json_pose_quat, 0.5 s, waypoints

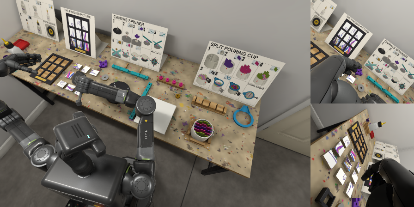R 531 256 160, 56 3 -83, 11 99 11, 40, tips 15 9 124, 15 84 125, 6 43 75, -10 40 66, -22 39 60. L 447 365 382, 42 -78 -47, -84 -53 13, 96, tips 15 12 123, 21 -106 124, 4 -106 125, -13 -107 122, -28 -104 102. Camera 99 -282 899, 45 12 -88, 23 -97 -2
{"right": {"position": [0.531, 0.256, 0.160], "rotation": [0.289, 0.068, 0.954, 0.037], "gripper": 0.040, "thumb": [0.015, 0.009, 0.124], "index": [0.015, 0.084, 0.125], "middle": [0.006, 0.043, 0.075], "ring": [-0.010, 0.040, 0.066], "little": [-0.022, 0.039, 0.060]}, "left": {"position": [0.447, 0.365, 0.382], "rotation": [0.298, 0.766, -0.383, 0.422], "gripper": 0.096, "thumb": [0.015, 0.012, 0.123], "index": [0.021, -0.106, 0.124], "middle": [0.004, -0.106, 0.125], "ring": [-0.013, -0.107, 0.122], "little": [-0.028, -0.104, 0.102]}}

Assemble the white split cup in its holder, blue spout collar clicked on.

{"right": {"position": [0.569, 0.265, 0.090], "gripper": 0.039, "index": [0.016, 0.084, 0.125], "middle": [0.006, 0.043, 0.074], "ring": [-0.010, 0.040, 0.065]}, "left": {"position": [0.446, 0.366, 0.381], "rotation": [0.298, 0.766, -0.382, 0.423]}}
